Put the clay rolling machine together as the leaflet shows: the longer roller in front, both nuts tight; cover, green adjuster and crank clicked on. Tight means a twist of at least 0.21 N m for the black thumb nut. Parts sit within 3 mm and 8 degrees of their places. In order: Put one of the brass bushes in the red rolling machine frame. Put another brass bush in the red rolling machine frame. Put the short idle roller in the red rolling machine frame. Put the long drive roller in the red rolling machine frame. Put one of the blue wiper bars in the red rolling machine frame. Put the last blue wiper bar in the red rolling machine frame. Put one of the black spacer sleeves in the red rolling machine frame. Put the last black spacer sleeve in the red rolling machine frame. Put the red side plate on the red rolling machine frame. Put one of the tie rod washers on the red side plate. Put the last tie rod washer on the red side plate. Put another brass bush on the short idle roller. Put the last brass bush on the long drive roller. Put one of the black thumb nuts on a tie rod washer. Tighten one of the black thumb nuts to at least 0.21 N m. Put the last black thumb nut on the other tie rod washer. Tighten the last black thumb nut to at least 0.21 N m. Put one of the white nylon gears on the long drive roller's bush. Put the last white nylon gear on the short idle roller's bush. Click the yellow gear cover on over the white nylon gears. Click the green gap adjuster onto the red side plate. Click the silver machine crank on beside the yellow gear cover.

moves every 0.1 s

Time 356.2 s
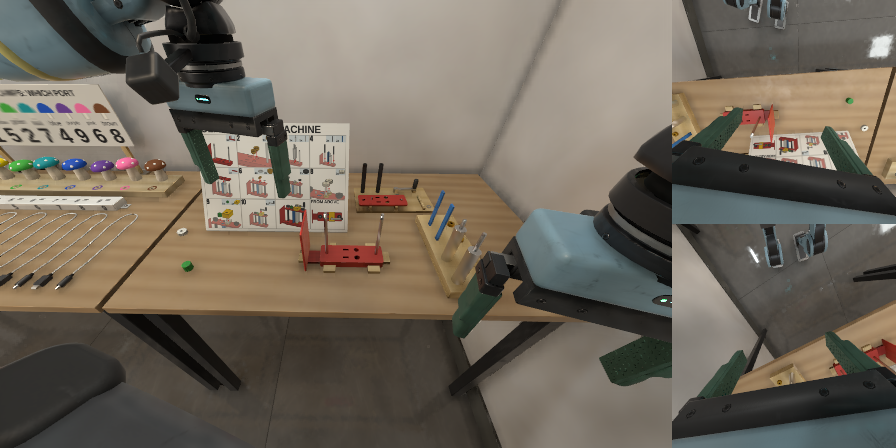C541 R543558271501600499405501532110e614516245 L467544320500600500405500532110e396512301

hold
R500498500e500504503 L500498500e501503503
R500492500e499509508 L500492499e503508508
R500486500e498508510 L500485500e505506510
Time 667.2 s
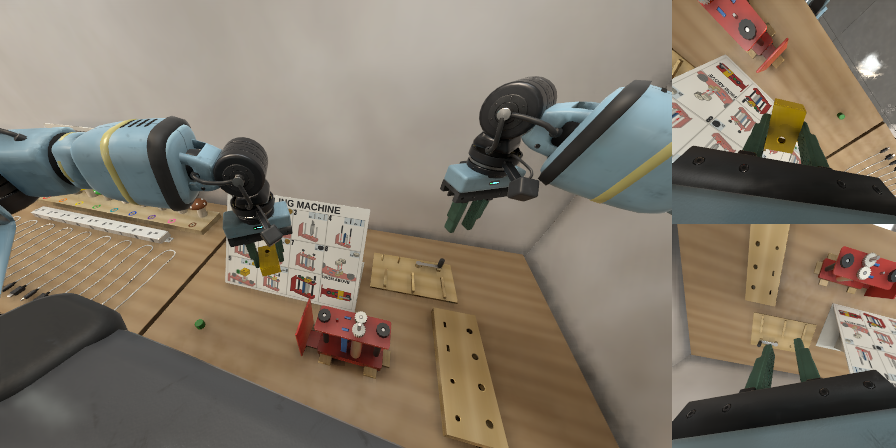C541 R560578334500600500402500479028e604537269 L464595329499600500405499467037e391533313

B511478569
B511480564
B510482559
B509483554
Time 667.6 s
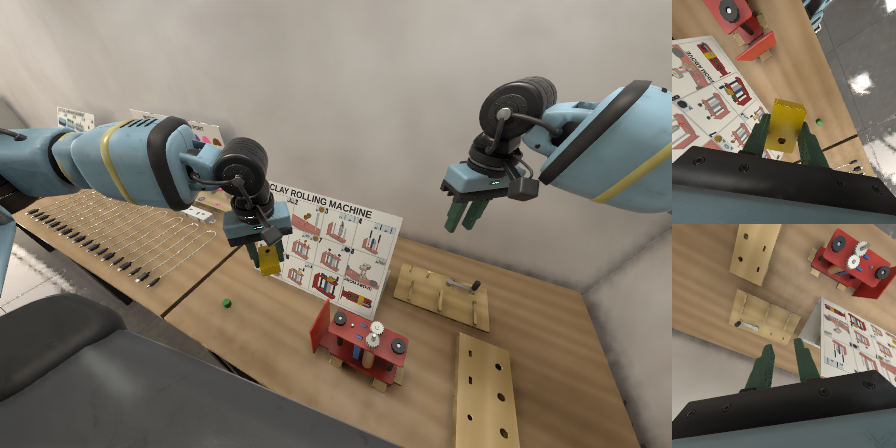C541 R560578334500600500402500479028e604537269 L464595329499600500405499467037e390533312

B507485547
B506488541
B505490534
B504491527
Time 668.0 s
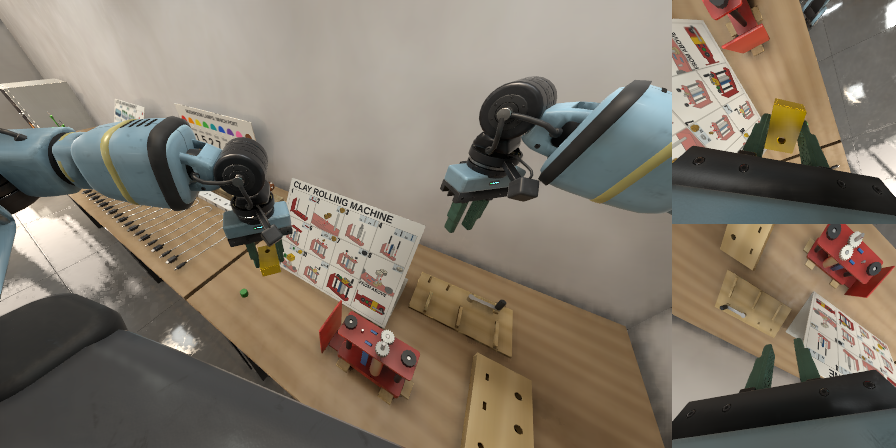C541 R560578334500600500402500479028e604537271 L464595329499600500405499467037e390533312

B503493519
B502496511
B501499505
hold
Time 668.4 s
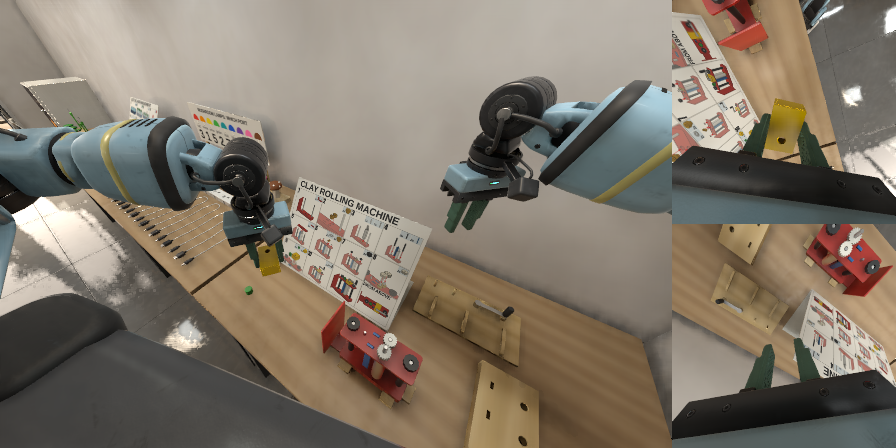C541 R560578334500600500402500479028e604537272 L464595329499600500405499467037e390533310

hold
hold
hold
L508501496500492500500
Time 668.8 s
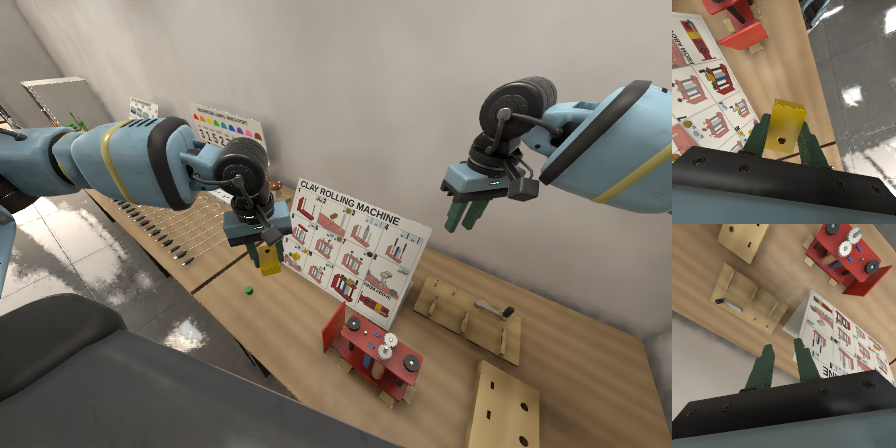C541 R560578334500600500402500479028e604537272 L464595329499600500406499466037e390533310

L516501491500484500500
L526502486500475500500
L535503481500466500500
L541504478500461500500e539489517
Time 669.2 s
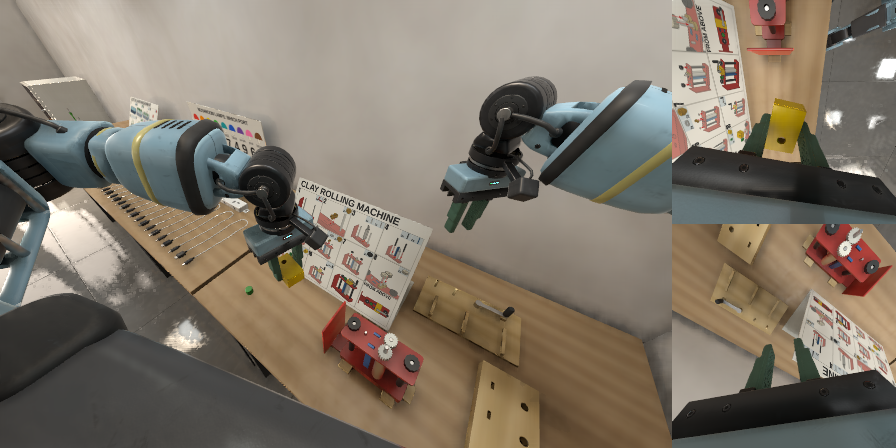C541 R560578334500600500402500479028e604537272 L477597322499600499429499429037e399531316

L542504478501459500500e543486515
L542503478501458500500e545488513
L543504476500457499500e547491511
L543505476500457499500e549492508
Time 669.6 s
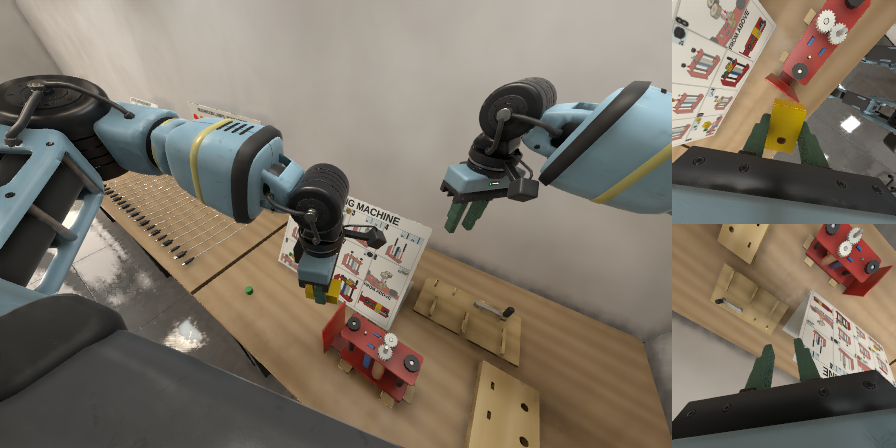C541 R560578334500600500402500479028e604537272 L496599311499600499486499401037e419525322

L543505477500457500500
L542505478500458500500
L541506477500458500500
L540506478501460499500
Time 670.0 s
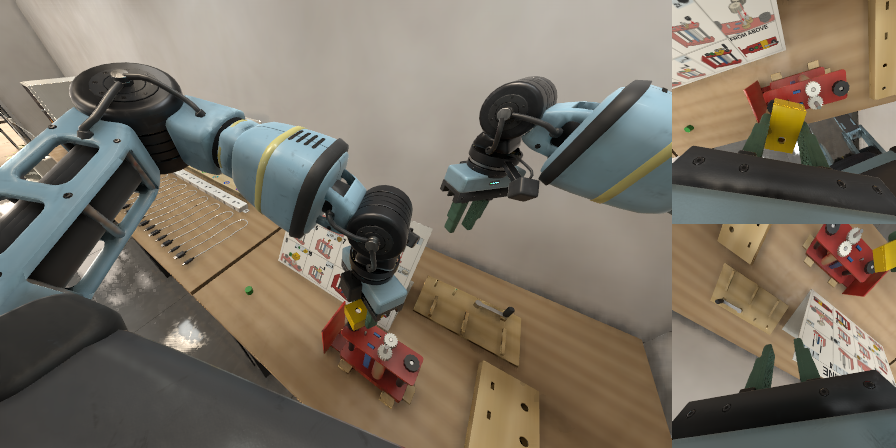C541 R560578334500600500402500479028e604537272 L514601301499600499548500412037e442523323

L537507480501463499500e545495492
L529507485500471500500e535496492
L521506489500479500500
L512506493500486499500
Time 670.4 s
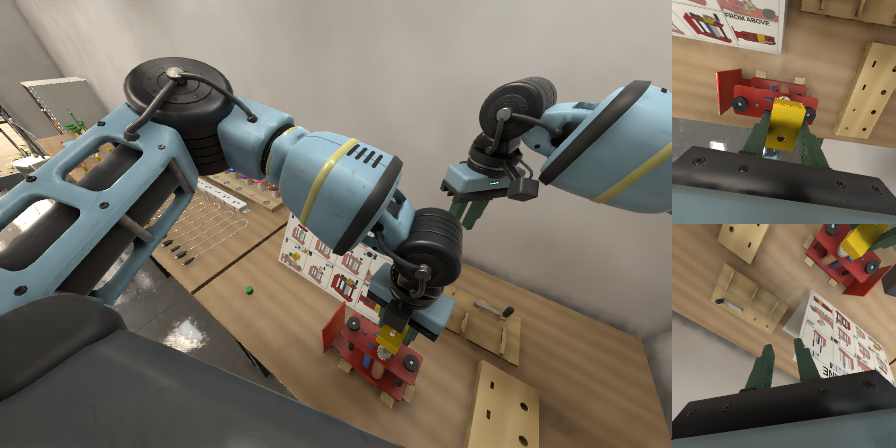C541 R560578334500600500402500479028e604537272 L526604295499600499578500438037e458522320

L506505497500493499500
L503503498500497500500
hold
L500500500
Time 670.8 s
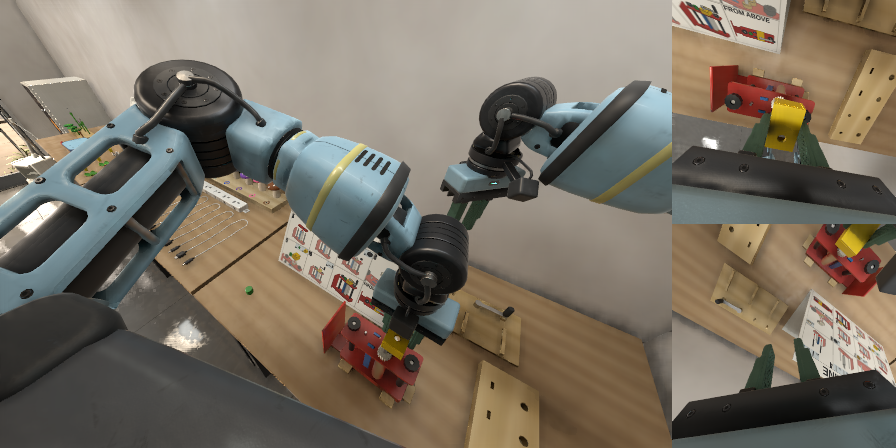C541 R560578334500600500402500479028e604537272 L527605294500600499581500442037e460523319

hold
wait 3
L499500500
L497501500
L495501501
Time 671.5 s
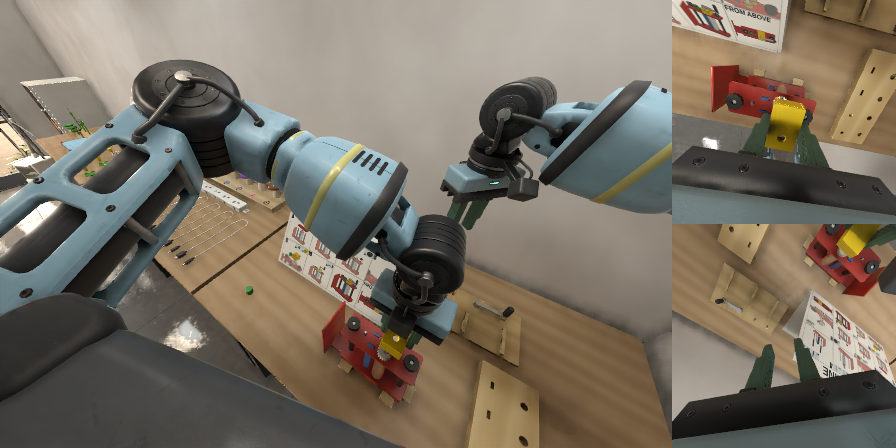C541 R560578334500600500402500479028e604537272 L526606294500600499581500442037e460523319

L495501501
L495501501500500499500
L495502500
L497502500
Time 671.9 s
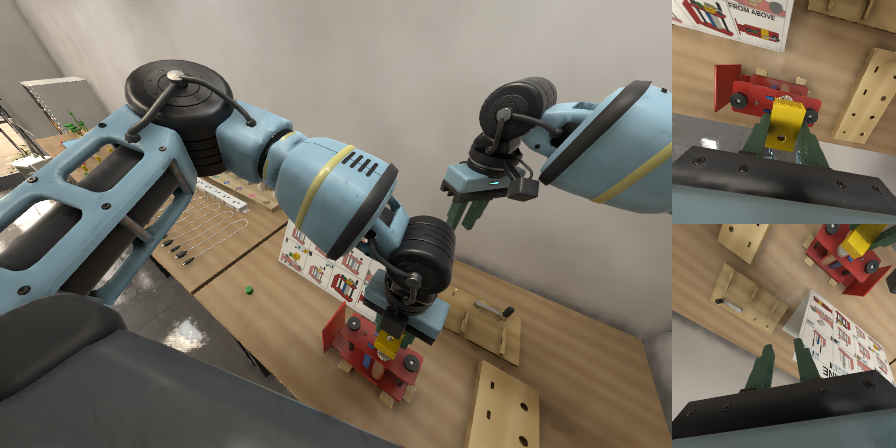C541 R560578334500600500402500479028e604537272 L524606294501600500581499442037e457523320

L499504500
L500505500
L500505500
L500505500
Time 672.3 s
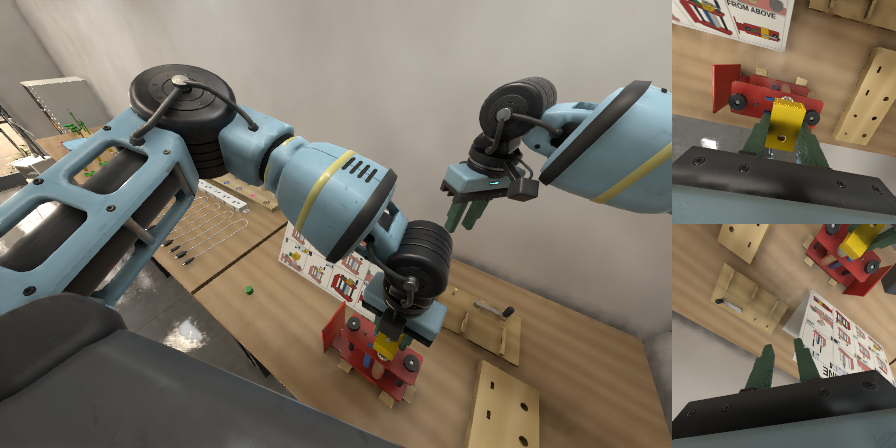C541 R560578334500600500402500479028e604537272 L524608294501600499581499442037e457524320

L500506500
L500506500
L500505500
L500505500
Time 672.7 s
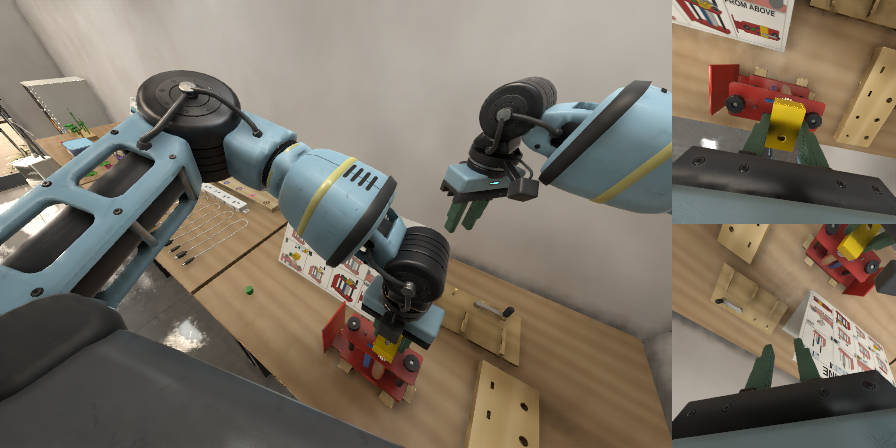C541 R560578334500600500402500479028e604537272 L524611294501600499581499442037e458525321

L500505500
L500505500
L500505500
L500505500
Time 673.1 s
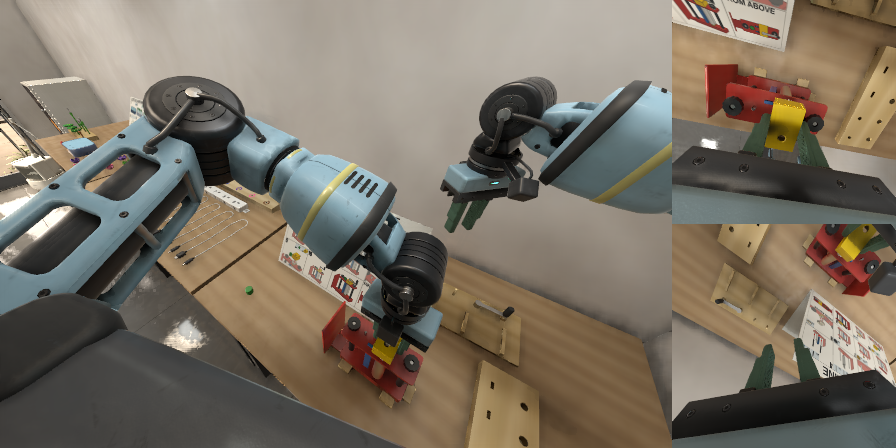C541 R560578334500600500402500479028e604537272 L524613294501600499581499442037e459526321

L500505500
L500505500
L500506500
L500506500
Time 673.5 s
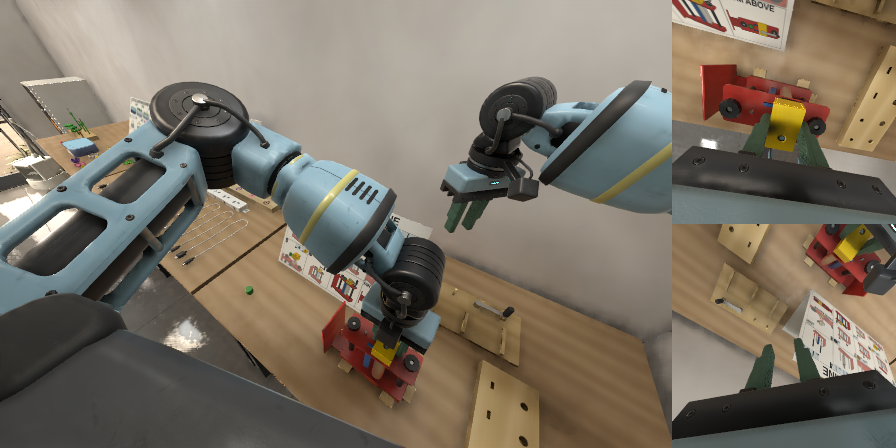C541 R560578334500600500402500479028e604537272 L524616294501600499581499442037e459528321

L500505500
L500504500
L500505500
L500505500
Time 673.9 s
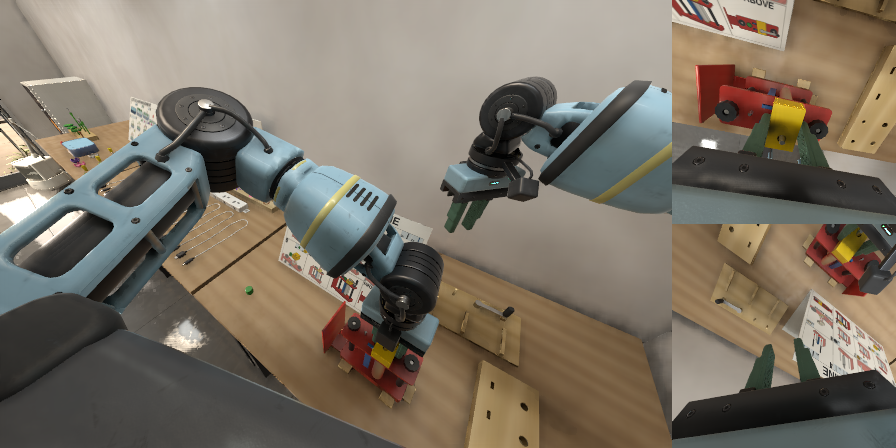C541 R560578334500600500402500479028e604537272 L524618294501600499581499442037e460529321

L499505500
L499506500
L499506500
L499508500
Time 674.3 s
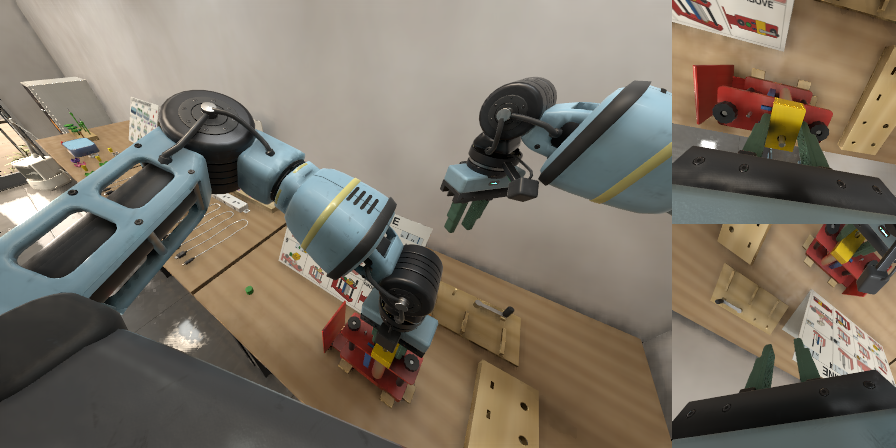C541 R560578334500600500402500479028e604537272 L525619295501600500581499442037e460530322

L499511500
hold
L500500501500500500500
L499500501
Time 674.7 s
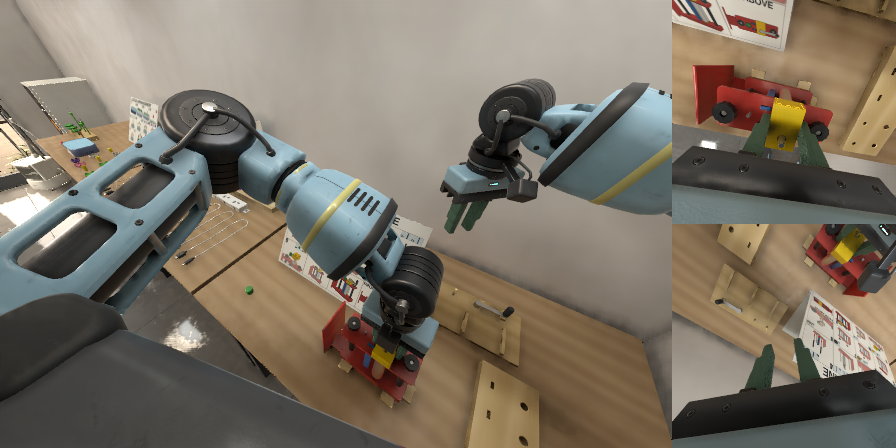C541 R560579334500600500402500479028e604537272 L524619294501600501581500442037e460530321

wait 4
L499500500499501500500
hold
L498499500
L498497500
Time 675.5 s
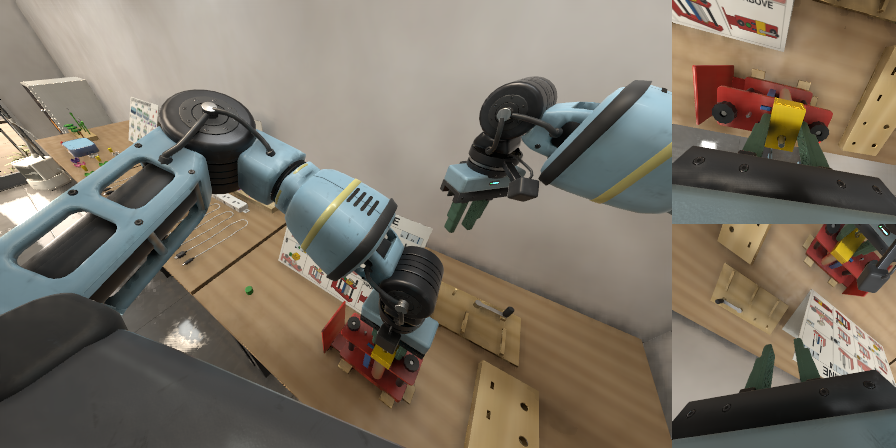C541 R560578334500600500402500479028e604537272 L524619294501600501581500442037e460530321

hold
hold
hold
hold
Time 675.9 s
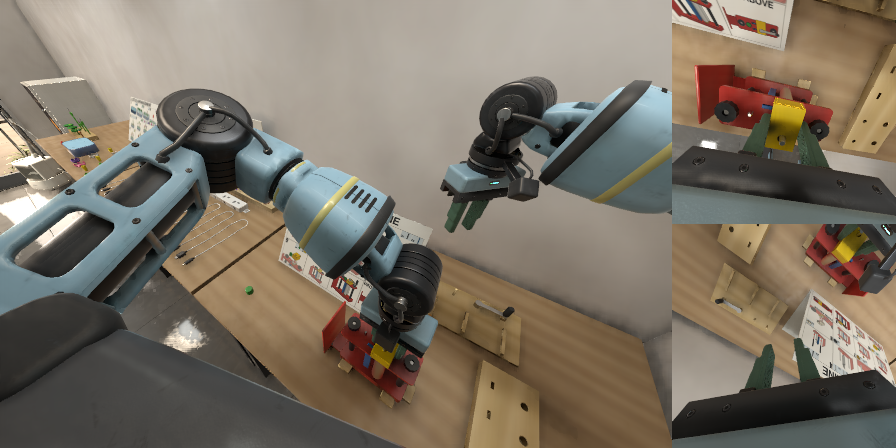C541 R560578334500600500402500479028e604537272 L524618294501600500581499441037e460530322

hold
hold
L499500500500500501510
L499500500500500501509
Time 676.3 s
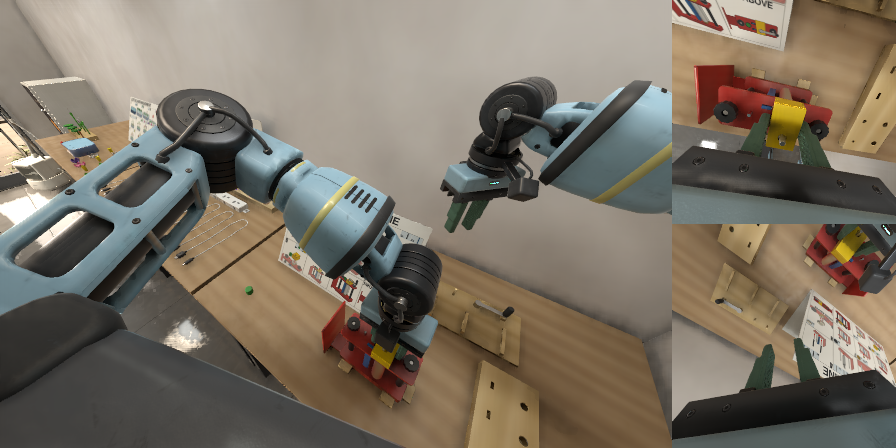C541 R560578334500600500402500479028e604537272 L524618294501600500581499441047e460530322

hold
hold
L501499500
L500493500
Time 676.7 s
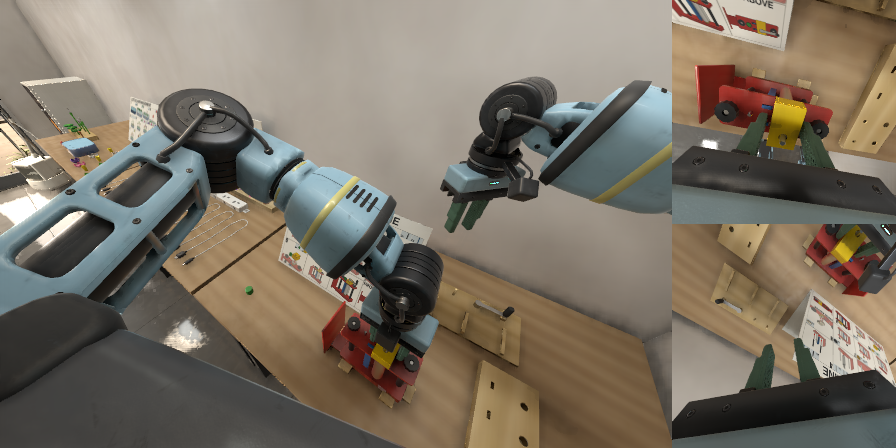C541 R560578334500600500402500479028e604537272 L524618294500600500581499441046e460529321

L500488501
L502488503
L505491504500500501500
hold
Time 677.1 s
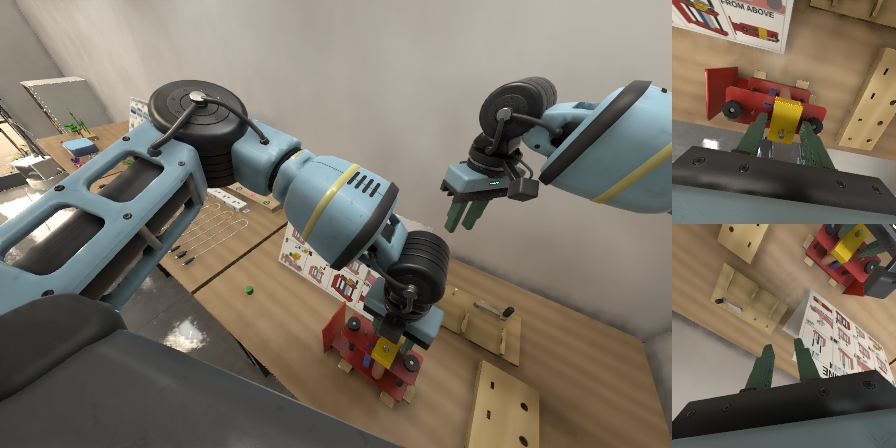C541 R560578334500600500402500479028e604537272 L525613295500600500581500441046e459527321

L501499501
hold
L500500500500500500460
L500500500500500500460
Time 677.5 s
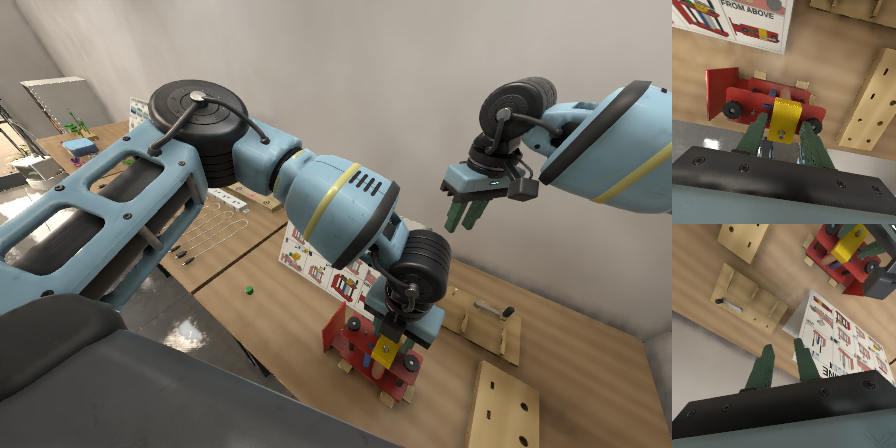C541 R560578334500600500402500479028e604537272 L525613296499600500581500441039e460527321

L500500500500500500460
L500500500500500500468
hold
hold
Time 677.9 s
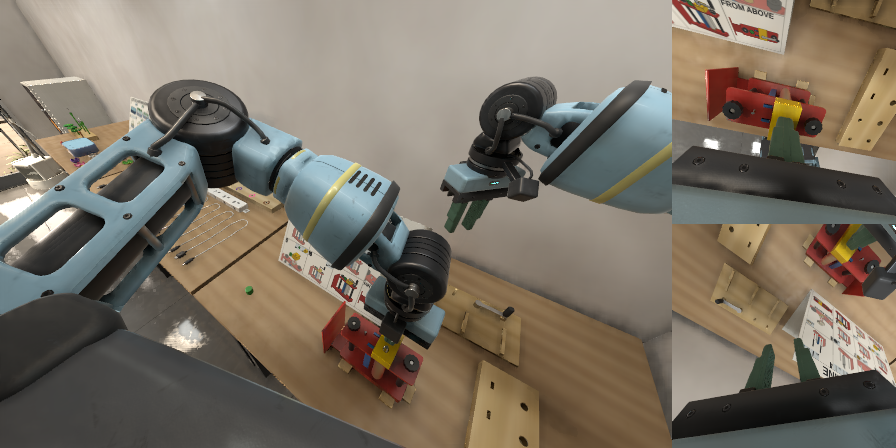C541 R560578334500600500402500479028e604537272 L525613296499600500581500441000e459527321

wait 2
L500501500
L500503500
L500504500
L500504500
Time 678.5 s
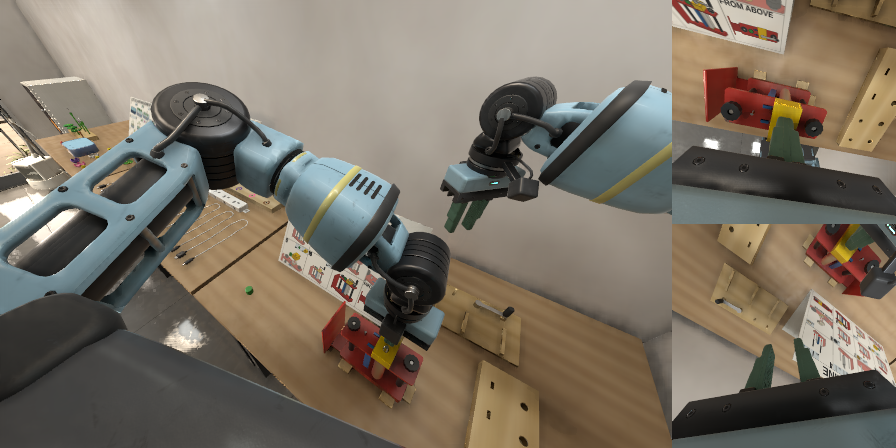C541 R560578334500600500402500479028e604537272 L525614296499600500581500441000e460528321

L500504500
L500504500
L500505500
L500506500500499500500
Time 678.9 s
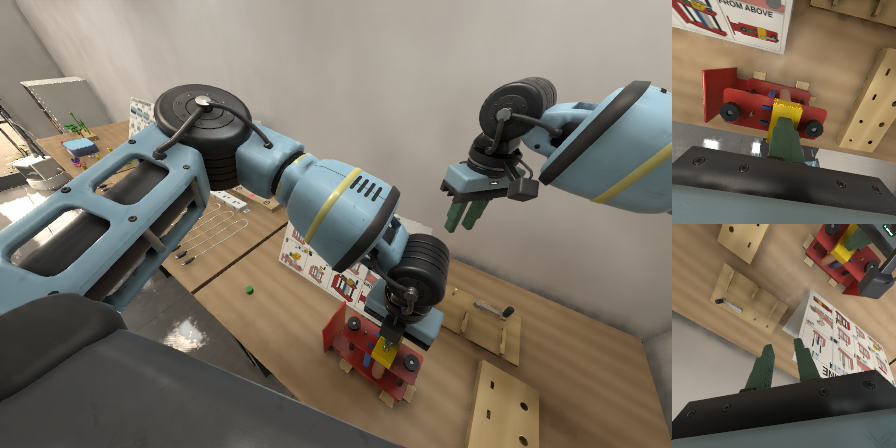C541 R560578334500600500402500479028e604537272 L526615296500600500581500441000e460528321

L500508500
L500509500
L500509500
hold
L500509500500500500500
R501500501
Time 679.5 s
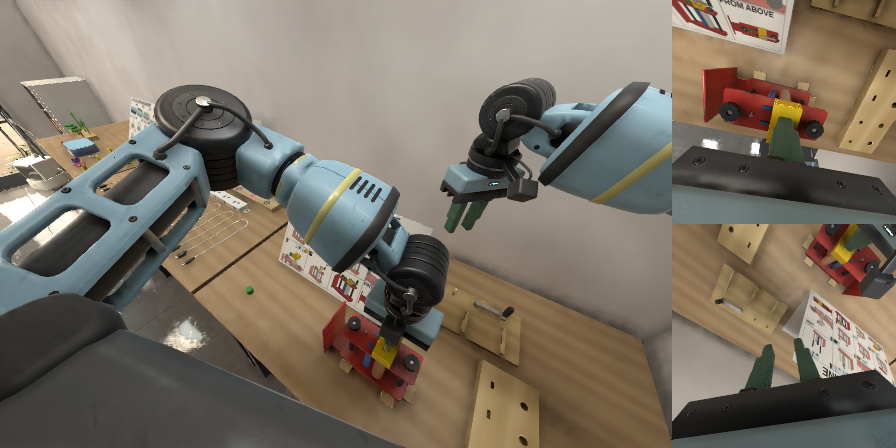C541 R560578334500600500402500479028e604537272 L526615296500600500581500442000e460528321

hold
L501506500
L501500500
L501497500500500500540
L500497500500500500540
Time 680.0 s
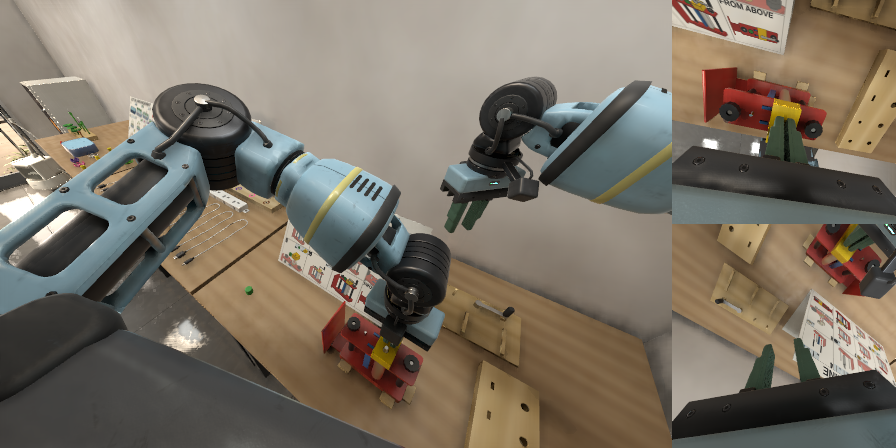C541 R560578334500600500402500479028e604537272 L525614295500600500581500442011e460528321

L499498500500500500540
L500499500500500500534
hold
hold
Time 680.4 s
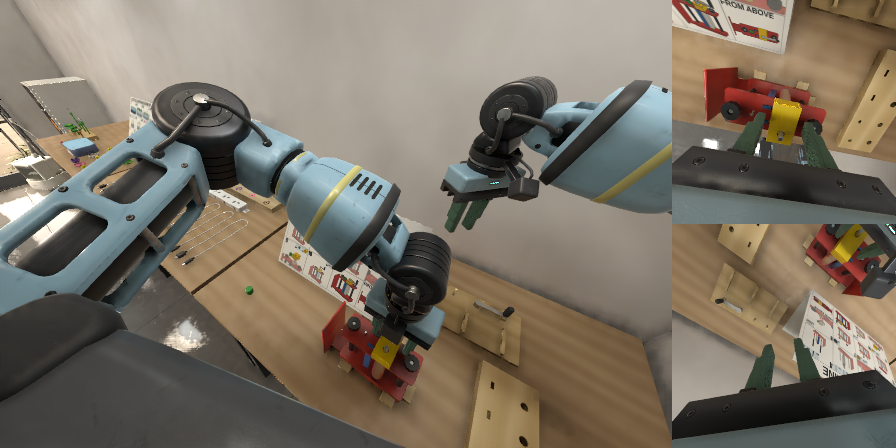C541 R560578334500600500402500479028e604537272 L525614296499600500581500442052e460528321

hold
hold
L499503499
L499506499
L499508499
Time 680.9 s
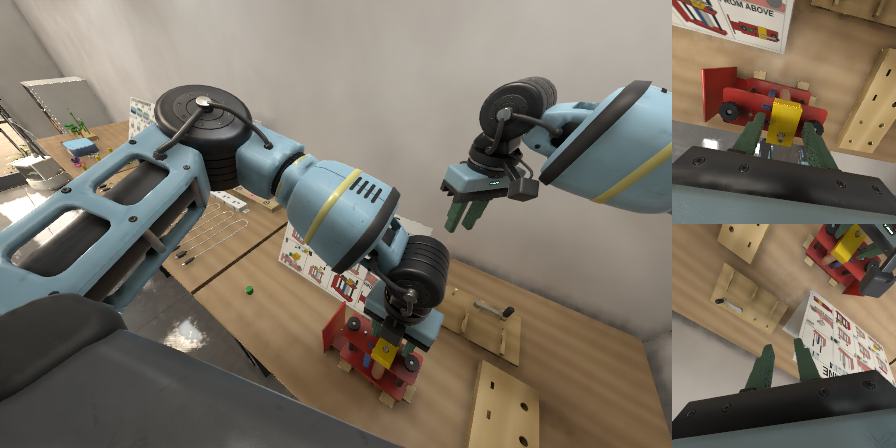C541 R560578334500600500402500479028e604537272 L525615295500600500581500442052e460528321

L499509499
L499507499
hold
L500502500
L500502500500500500475
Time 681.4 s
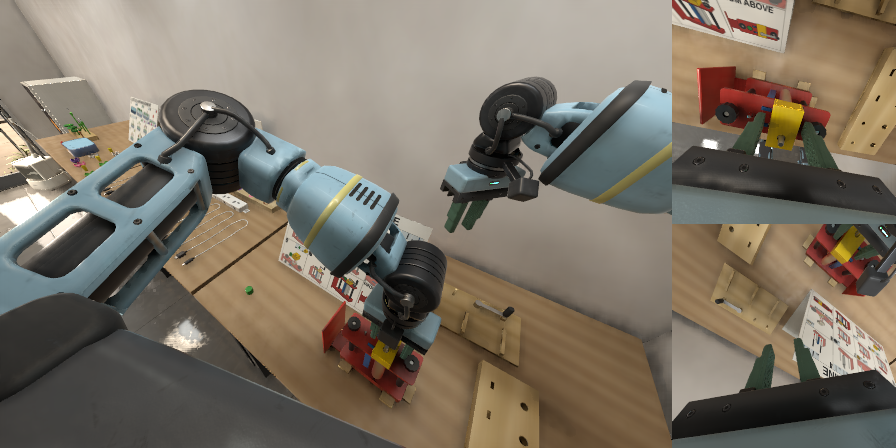C541 R560578334500600500402500479028e604537272 L525617295500600500581500442052e460530321

hold
hold
hold
hold
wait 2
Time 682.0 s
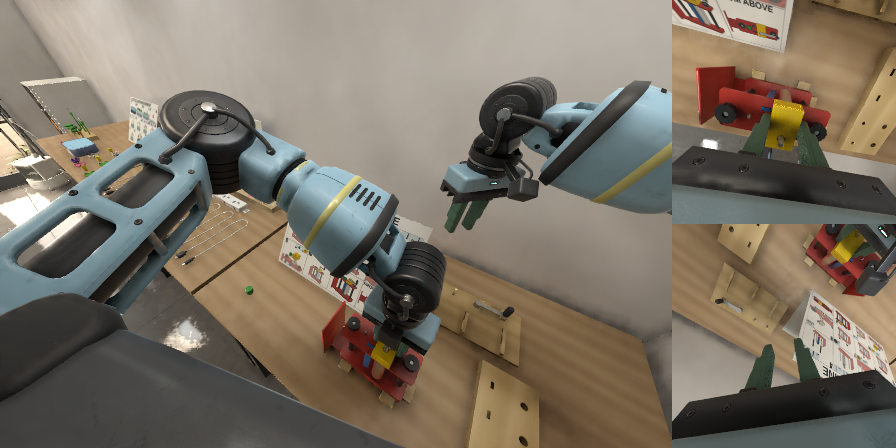C541 R560578334500600500402500479028e604537272 L525618295500600500581500442037e460530321

hold
hold
hold
L500500500
L500499500
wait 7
L500500500
L500501500500500500515
hold
hold
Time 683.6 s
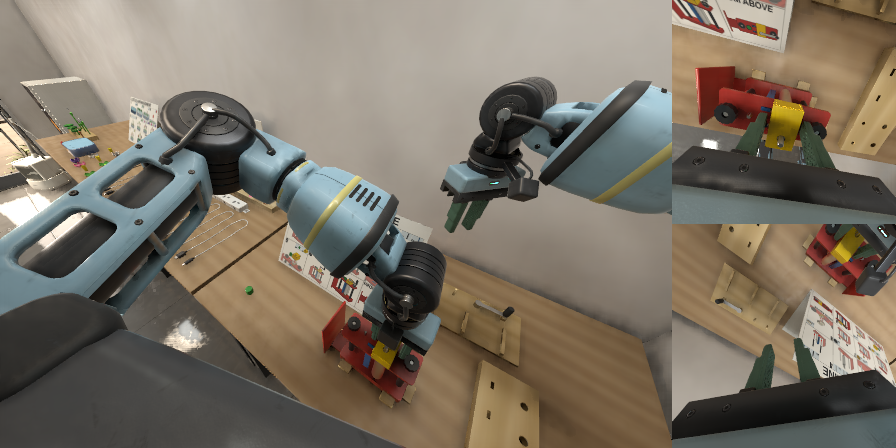C541 R560578334500600500402500479028e604537272 L525618295500600500581500442052e460530321

hold
L501499499
L501491499
L500481500500501500488
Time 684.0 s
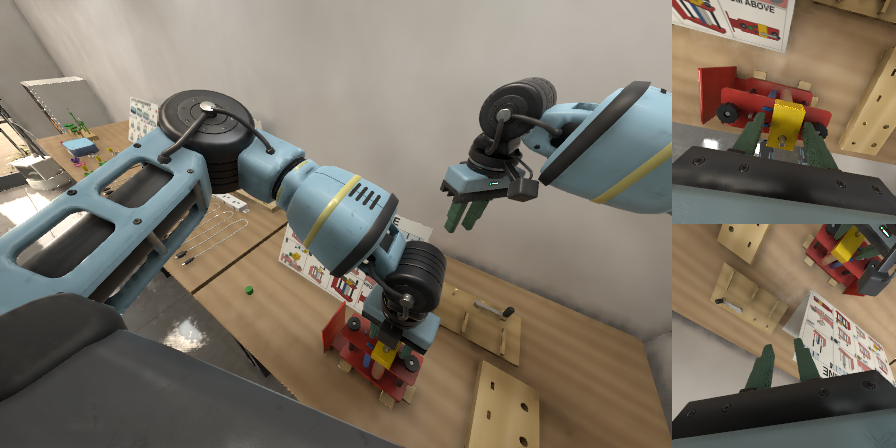C541 R560578334500600500402500479028e604537272 L525616295500600500581500442052e460529321

L492476505500507500500
L482478510500516500500e477486501
L470487517500527500500
L459498523500536500500
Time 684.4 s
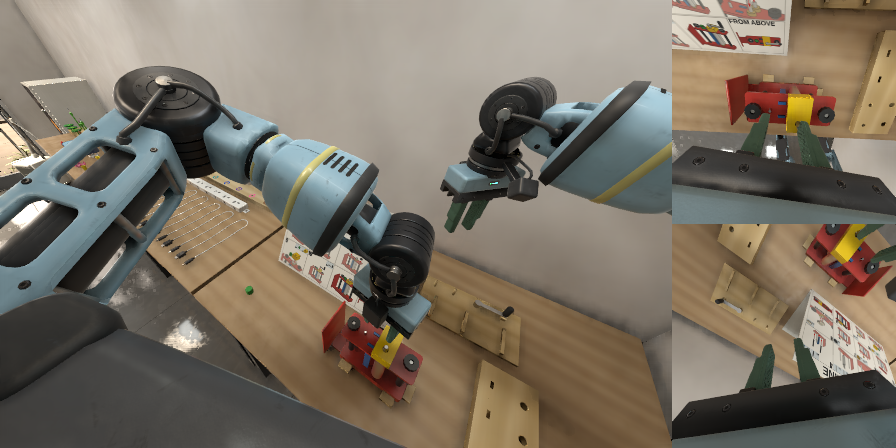C541 R560578334500600500402500479028e604537272 L518608300500600501565501424040e449524322

L453507526499541500500
L453511526499542500500
L453515526500542500500e450511499
L453517526500543501500e451511496
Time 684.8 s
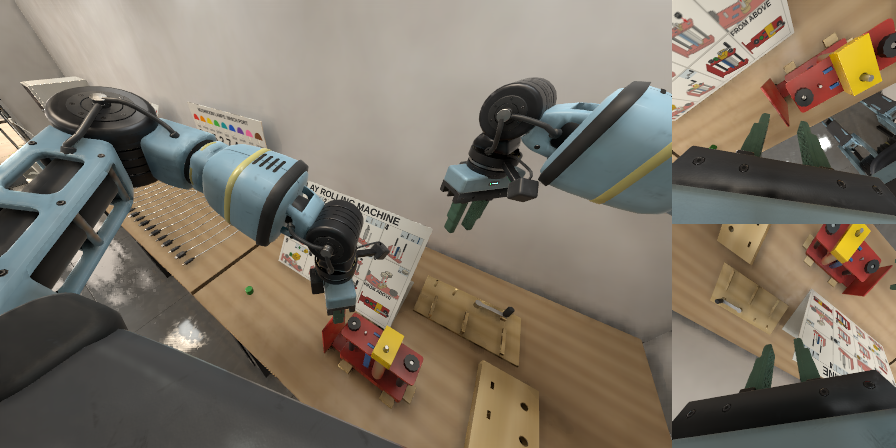C541 R560578334500600500402500479028e604537272 L497612311501600500507500400040e426529324

L454518526500542501500e453513493
L454519526500541500500e455512489
L454520525500541500500
L455520525500541500500
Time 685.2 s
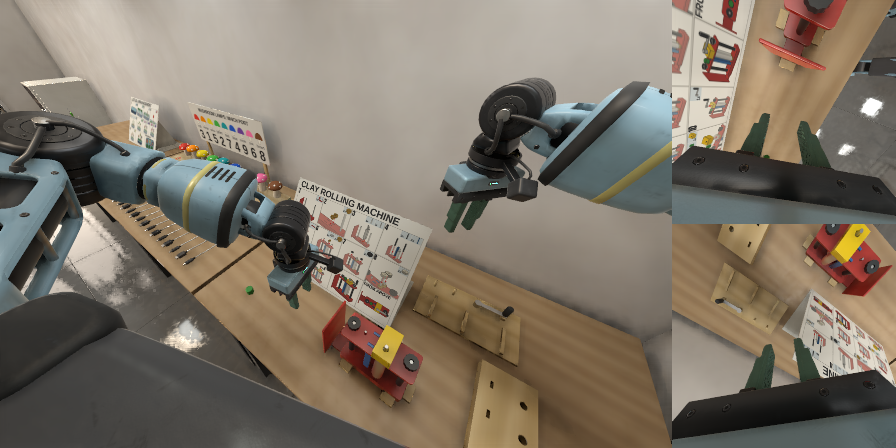C541 R561579334500600500402500479028e604537272 L477621324500600500446500416040e406536320

L456521525500540500500
L457521525500539500500
L458522524500538500500e474509486
L458523523500539500500e478511487
